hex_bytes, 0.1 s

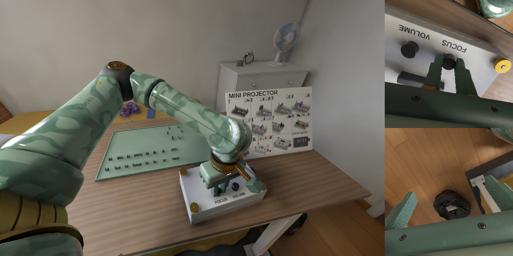R 528 303 -109, 0 100 0, -100 0 3, 110. L 78 395 235, 0 100 0, -92 0 -40, 20. Base. Head 36 35. Camera 1283, 0 58 82, 100 0 0

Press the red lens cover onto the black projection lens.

8008008008008008000007FF8007F3800800800FFF800800800800800
